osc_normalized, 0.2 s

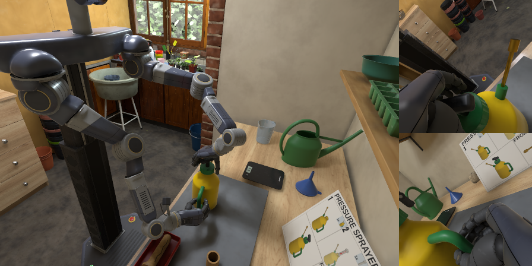R 503 30 125, -9 97 -21, 100 10 0, 18, tips 15 31 124, 21 64 125, 4 63 125, -13 64 121, -28 66 109. L 484 129 234, 1 0 -100, 97 -23 1, 88, tips 15 4 124, 21 -98 125, 4 -99 126, -12 -98 121, -27 -96 106. Base. Camera 735 -578 855, -33 79 -51, 91 42 5

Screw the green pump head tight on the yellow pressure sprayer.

[0.000, 0.000, 0.000, 0.000, 0.000, 0.000, 0.63, -0.006, -0.006, -0.003, 0.000, 0.000, 0.000, 0.000, 0.000, 0.000, 0.000, 0.000, 0.000, 0.000, 0.000, 0.000, 0.000, 0.001, 0.044, 0.000, 0.000, 0.000, -0.84, 0.000, 0.000, 0.000, 0.000, 0.000, 0.000, 0.000, 0.000, 0.000, 0.000, 0.000, 0.000, 0.000, 0.000, 0.000, 0.000, 0.000, 0.000]
